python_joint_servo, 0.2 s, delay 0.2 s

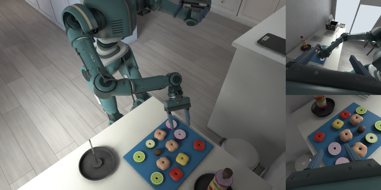R joints 66 22 -85 83 -152 89 97, 591 -149 75, 54 -36 -76, -55 -84 1, 67. L joints 55 40 -16 116 -71 79 -24, 403 98 435, 11 -93 -36, -99 -7 -12, 110. Torso joints 416. Base. Camera 829 -681 853, -45 52 -72, 75 66 0
right.servo_j([1.155, 0.383, -1.483, 1.455, -2.653, 1.548, 1.701])
right.gripper.move(0.067)
left.servo_j([0.960, 0.691, -0.276, 2.027, -1.243, 1.387, -0.423])
left.gripper.move(0.110)
torso.move(0.416)
base.move(0.000, 0.000, 0.000)

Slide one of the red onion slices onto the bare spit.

right.servo_j([1.170, 0.378, -1.534, 1.421, -2.634, 1.501, 1.724])
left.servo_j([0.957, 0.691, -0.276, 2.028, -1.244, 1.386, -0.425])
torso.move(0.417)
